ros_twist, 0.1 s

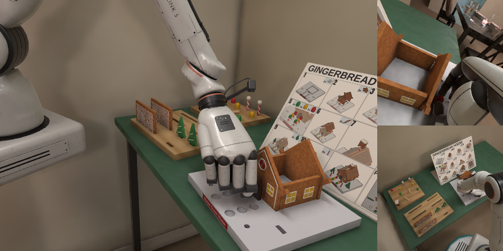R 340 -437 804, 9 -9 -99, -63 -77 2, 4, tips 24 46 155, 26 82 157, 9 62 99, -14 58 88, -30 57 80. Base. Camera -171 -673 1181, 74 55 -37, 61 -80 3

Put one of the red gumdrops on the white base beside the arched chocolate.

twist: {linear: {x: -0.001, y: 0.000, z: -0.008}, angular: {x: 0.00, y: 0.00, z: 0.00}}
gripper: {position: 0.001}
thumb: {thumb_x: 0.000, thumb_y: 0.000, thumb_z: 0.000}
index: {index_x: 0.000, index_y: 0.000, index_z: 0.000}
middle: {middle_x: 0.000, middle_y: 0.000, middle_z: 0.000}
ring: {ring_x: 0.000, ring_y: 0.000, ring_z: 0.000}
little: {little_x: 0.000, little_y: 0.000, little_z: 0.000}
cmd_vel: {linear: {x: 0.000, y: 0.000}, angular: {z: 0.00}}
